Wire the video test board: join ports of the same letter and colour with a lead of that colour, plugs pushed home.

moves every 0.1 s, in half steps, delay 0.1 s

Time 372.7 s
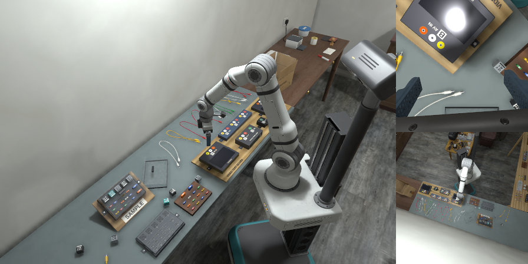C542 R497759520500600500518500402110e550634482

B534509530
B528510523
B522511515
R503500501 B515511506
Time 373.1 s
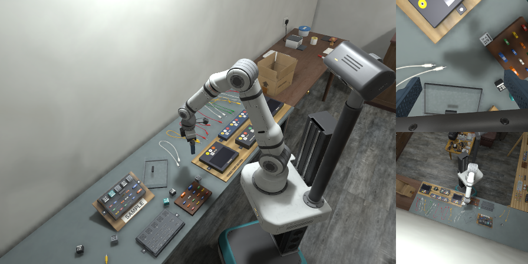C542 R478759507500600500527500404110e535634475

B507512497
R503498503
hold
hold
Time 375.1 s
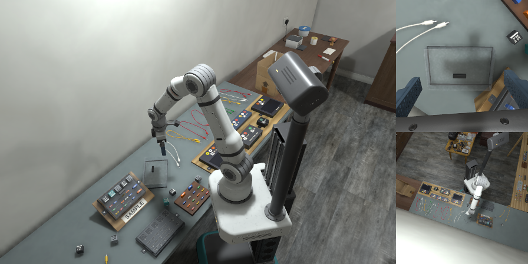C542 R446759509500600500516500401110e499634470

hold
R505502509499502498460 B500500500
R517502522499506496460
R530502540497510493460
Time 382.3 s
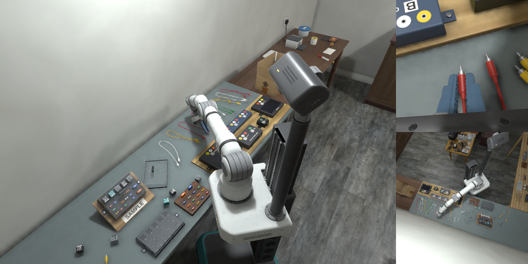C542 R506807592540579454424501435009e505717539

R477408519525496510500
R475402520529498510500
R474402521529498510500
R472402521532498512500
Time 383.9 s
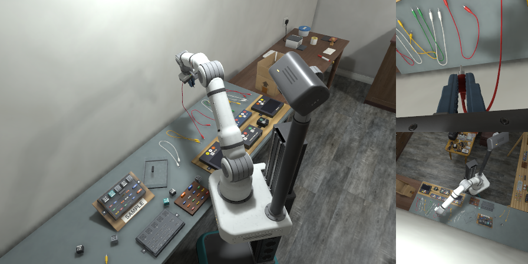C542 R484723610514591538425535444009e509648503

R472400523527498503500
R474402522527498505500
R477410519523498504500
R492442512518498502500
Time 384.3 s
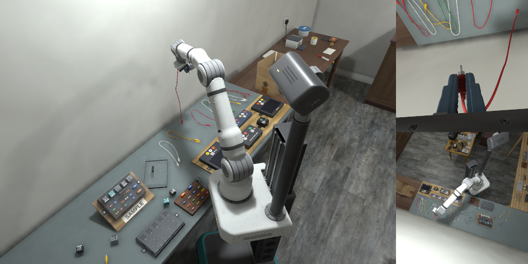C542 R479704614511584553425542450009e509644499

R510486503509500497500
R529532491500502494500
R542568482492504490500
R549586482489504489500
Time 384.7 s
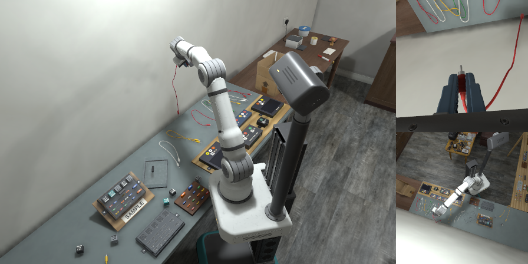C542 R481702614513580558426547453009e511642496

R549590484490504491500
R547592489491502493500
R547592493493500494500
R545594496497496497500
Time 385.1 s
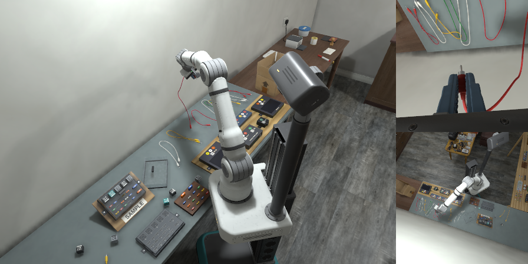C542 R492722611520583553428549451009e512644499

R545592496498492501500
R547588493502490506500
R547582489506488511500
R553576482505488513500
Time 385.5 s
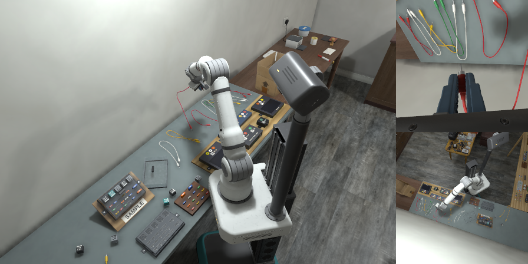C542 R502742610515583554430548447009e517645503

R559570476504490516500
R563568470505492519500
R560562467503494520500
R542542476501496515500
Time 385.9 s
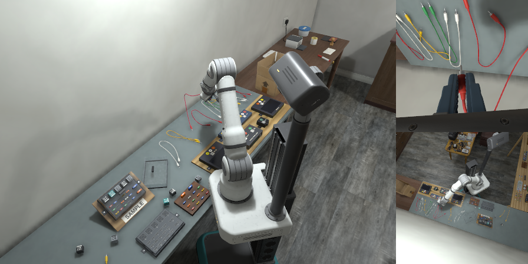C542 R514757605501582558428541443009e525645505

R523522487501498508500
R512512493501500504500
R514510497501500504500
R513512495500498504500
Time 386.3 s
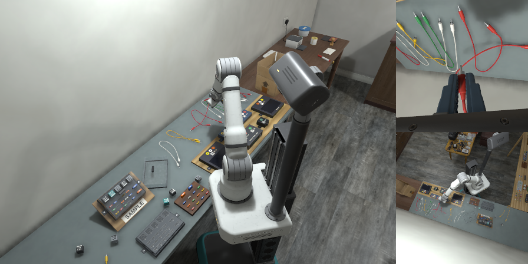C542 R520762602495581559427537443009e528646506

R510512492500498506500
R510512492498498507500
R512512493498498507500
R512512493
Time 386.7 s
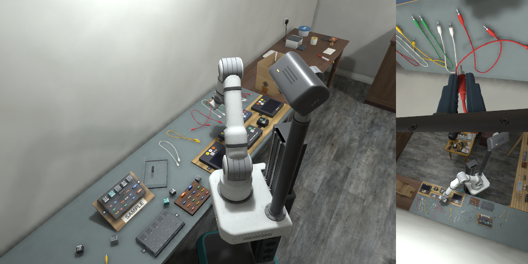C542 R522765601491580559426534442009e531647507

R512510493500500504500
R519518489501500508500
R541540478503500518500
R556558473502500527500
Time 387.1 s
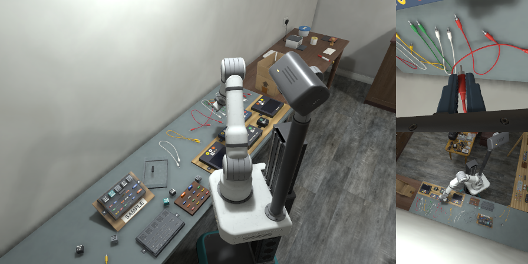C542 R525768599488580559425531442009e533647508

R558564472503500531500
R546564474503500531500
R528564483504498528500
R514562491503496526500
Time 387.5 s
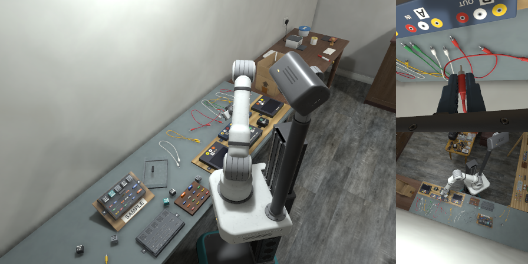C542 R537783593469573561420514442009e549658518

R505558496503496525500
R499548498503496520500
R497534499501498515500
R498520501501498508500
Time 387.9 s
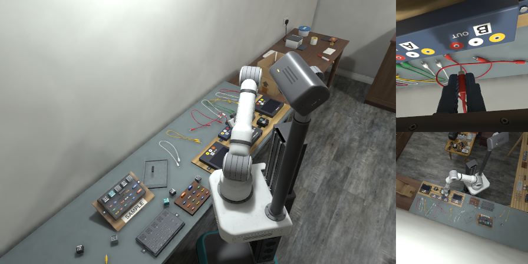C542 R538794592455566561420502440009e556670525

R500508500
hold
hold
hold
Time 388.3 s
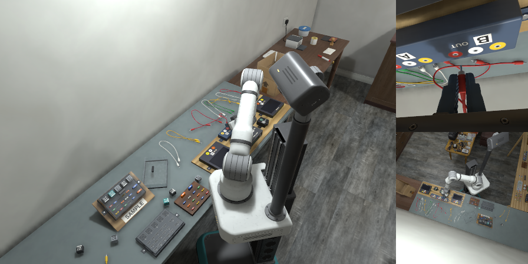C542 R538796592453564561421500439009e557671526

R500502500
R503506501
R503508503
R504508505
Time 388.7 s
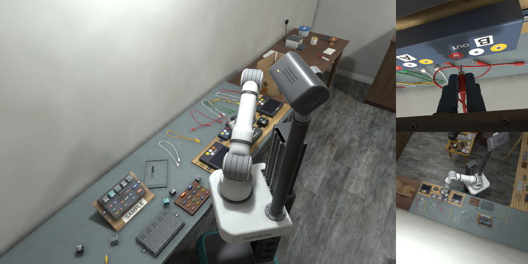C542 R539797593453564561421500439009e557672526

R504508505
R504508505
R503510503
R500510500
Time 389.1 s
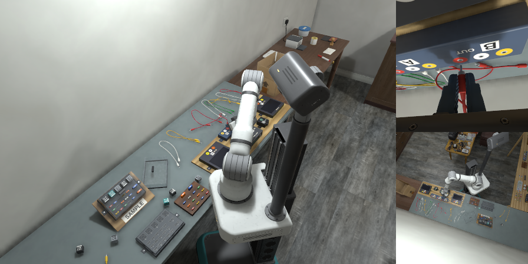C542 R539799594453564561421500439009e558674527

R499512498
R500512500
R500514500
R500518500
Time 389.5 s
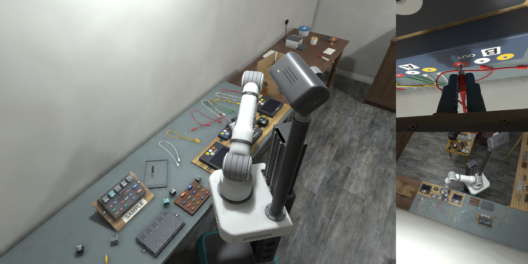C542 R539800593453563562421500439009e558676528

R500524500
R501502502497500499500
hold
hold
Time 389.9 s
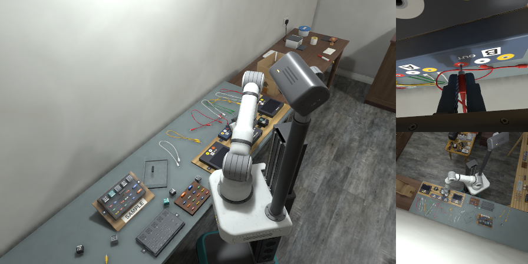C542 R540800594453563562421500439009e559676528

R497502499
hold
hold
R497502499497500499500
R499498498
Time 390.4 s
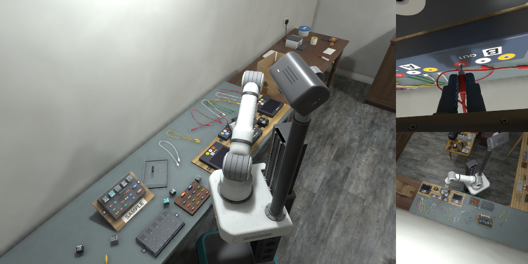C542 R540800594453563562420500439009e558675528

R499496498497500497500
R499496498
R499500496
R500506496
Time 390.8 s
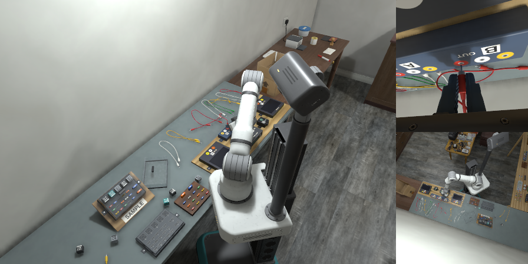C542 R539800593454565560420500440009e557674527

R501510497
R500510500
R500514500
R497518499
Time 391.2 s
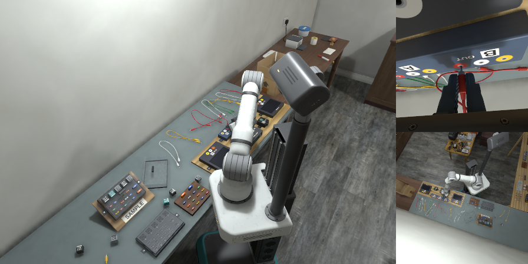C542 R540800593454564561420500440009e558676528

R497520499
R497524499
R499502503500500500500
R498500501496500500500
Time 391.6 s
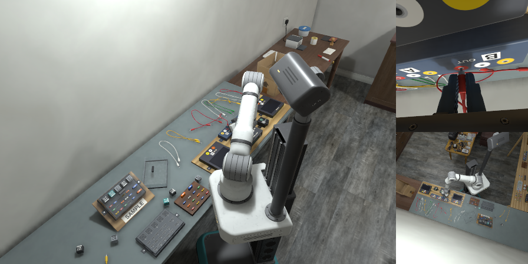C542 R540801593453563562420501440009e558677528

hold
R498500501499500498500
hold
hold
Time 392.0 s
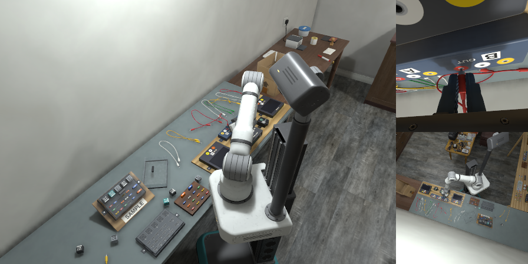C542 R540801593454565561420500440009e558676528

R497506499498498501500
R497514499
R497520499
R496526500498500501500
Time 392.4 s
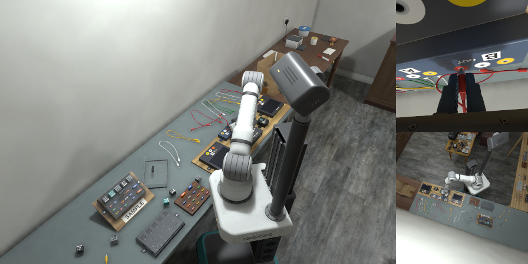C542 R540801593453564561421500439009e559677528

R496534500
R496538500
R494538500
hold
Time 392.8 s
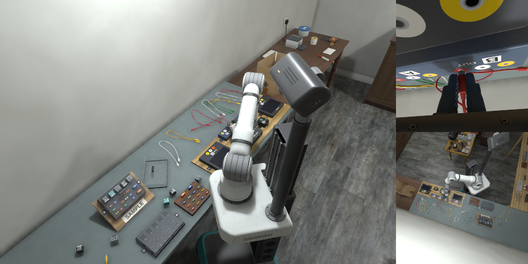C542 R540802593452562562421500439009e559678529

hold
R496516500
R497506499492500496510
R497502499492500496509
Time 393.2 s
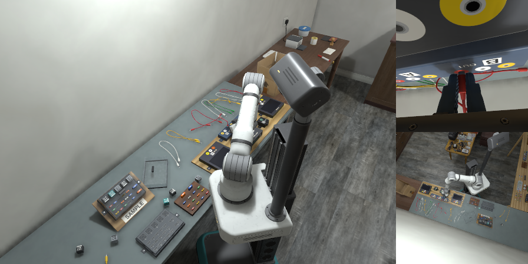C542 R540802593452562562421500439009e559678529

hold
hold
R501500497500500500500
R506494493
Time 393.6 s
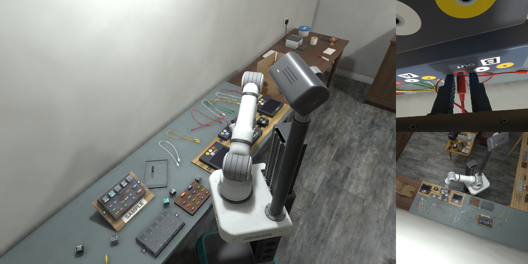C542 R539803593453565560421499439018e558677529

R510486486
R517472477499500498500
R520460469499498496500
R517452470498498490500
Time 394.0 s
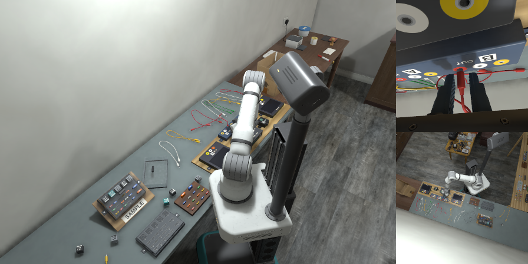C542 R542798589454565560421500439018e560671524

R505448479499496481500
R491446488498494471500
R483446496498494467508
R478444498497494465500
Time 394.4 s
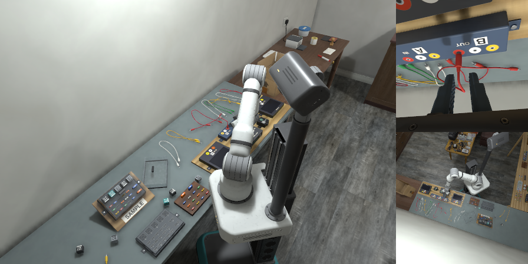C542 R543787585463573558424512437018e553657516

R476440498497494463500
R476438498497494463500
R474438499497494463500
R470446499495492463500
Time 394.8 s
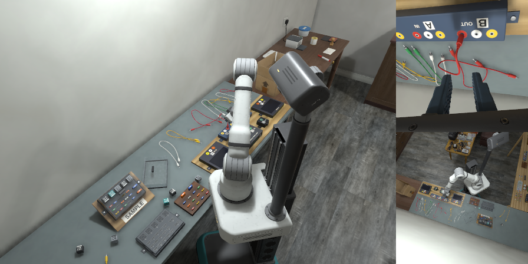C542 R538774584482581555432531433026e541645504

R462454495493492464500
R451470495492490467500
R442484494488488468500
R437494491486488469500
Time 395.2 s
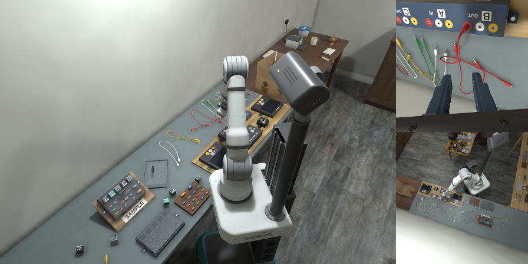C542 R528765583500587550447543427026e530640498

R432500489484488470500
R430500490484488468500
R430500490484490468500
R432506489482490470500
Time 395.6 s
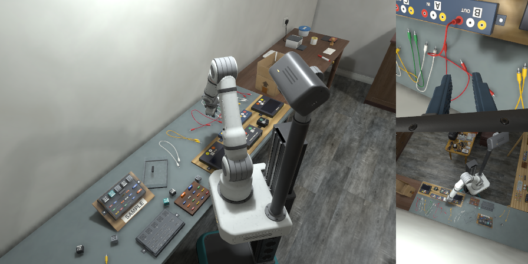C542 R514765581518590540464544418026e517643499

R438512489481492471500
R452526492479496472500
R466540495479500472500
R475550496477502472500
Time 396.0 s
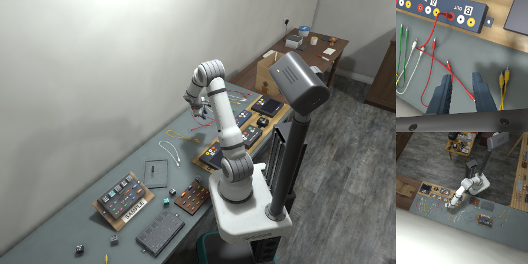C542 R501769579536589528477537410026e505651506

R477554496475502473500
R480558497475504473500
R480560497475506473500
R480560497476508475500
